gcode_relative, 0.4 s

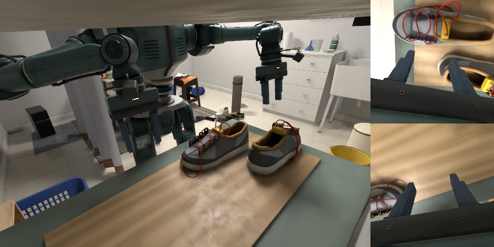R 446 -244 211, 21 1 -98, -1 -100 -1, 60. L 446 246 207, 20 0 -98, 1 -100 0, 60. Base. Camera 832 -354 447, -77 46 -45, 53 85 -6

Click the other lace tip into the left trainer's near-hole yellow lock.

T2 G91 G1 X-26.2 Y13.1 Z29.8
